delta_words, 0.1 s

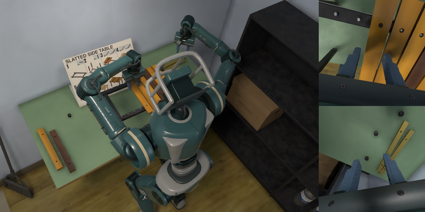R 216 1143 1225, 0 100 1, -96 0 26, 42. L -54 1180 981, 1 100 -1, 86 0 51, 42. Base. Camera 1416, 6 81 59, 100 -7 0

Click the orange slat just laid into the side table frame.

R right 0 L up 5 near 29 tipaway 0 B500500500
